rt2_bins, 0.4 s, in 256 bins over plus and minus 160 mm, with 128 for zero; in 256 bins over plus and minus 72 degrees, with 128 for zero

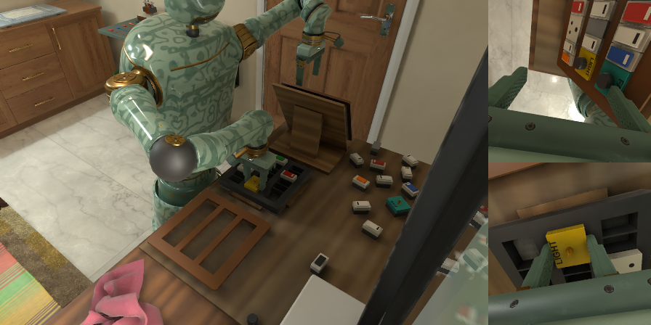R 403 -79 57, 0 0 -100, -100 1 0, 45. L 363 286 250, 0 0 -100, 0 -100 0, 110. Base. Camera 814 -682 740, -46 62 -64, 80 60 -1

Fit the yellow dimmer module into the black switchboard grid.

0 128 128 129 128 128 128 123 128 128 128 128 128 128 0 128 128 128
